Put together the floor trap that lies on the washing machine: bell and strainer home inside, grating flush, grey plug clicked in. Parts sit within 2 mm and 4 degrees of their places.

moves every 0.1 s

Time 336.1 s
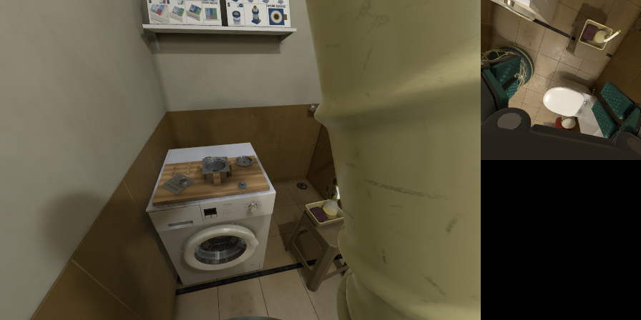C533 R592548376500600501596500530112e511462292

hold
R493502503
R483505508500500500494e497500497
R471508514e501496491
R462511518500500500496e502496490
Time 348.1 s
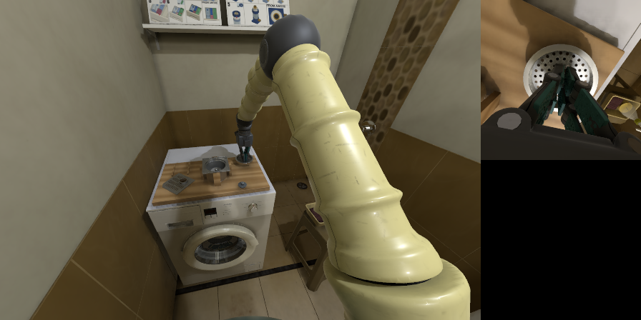C533 R503621445500600500596500529004e523496346

R497453498
R494452494e498480481
R481462484e490480478
R468477473e482482475
R460489467e477485475
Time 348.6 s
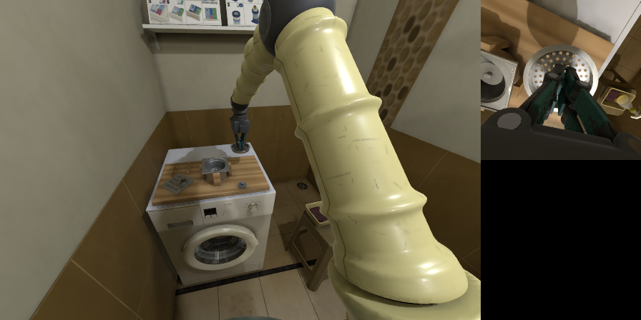C533 R497601440500600501596500529004e519485335

R458496465e476488477
R459499465e476489477
R460500466e477491478
R460502467e478493479
R463504469e480495482
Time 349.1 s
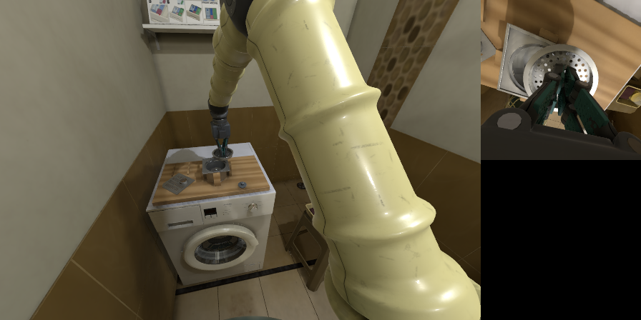C533 R475599422501600501596499529004e506480322

R476510479e486500491
R489515490e492504500
R497512497e498504503
Re500501502
hold
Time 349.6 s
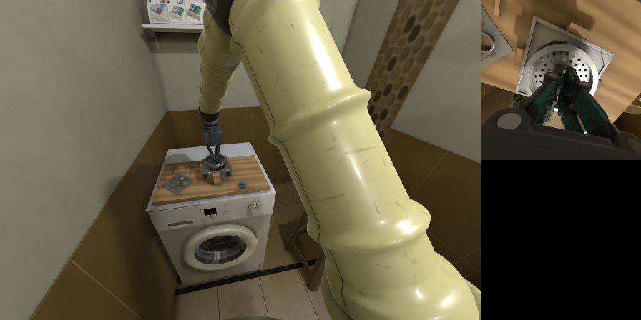C533 R466605414501600500596499529004e502480320

hold
R499507501500500501500
R499513501
R500515501
R500514500
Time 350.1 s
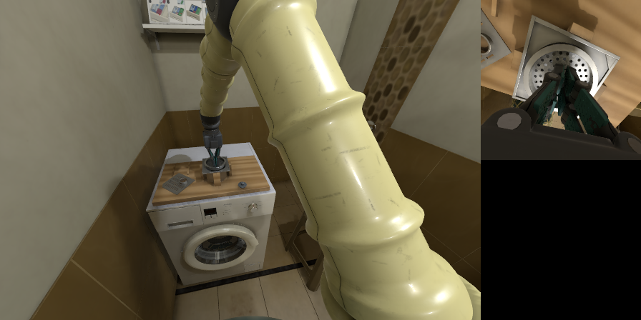C533 R466609414500600500596500529004e502482322

R500511499
R500509499
R500507500
R500506500
hold
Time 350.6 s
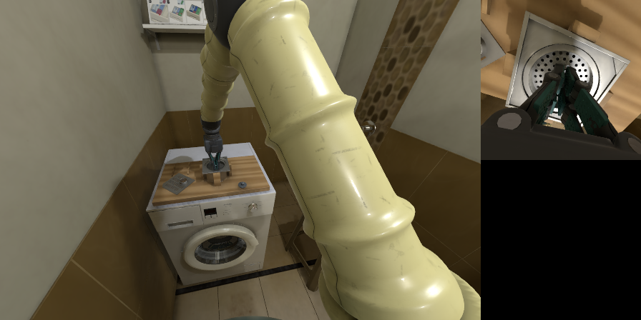C533 R466614414500600500596500529004e501484324

hold
R500501500500499500518
hold
R499501500500500500500
hold
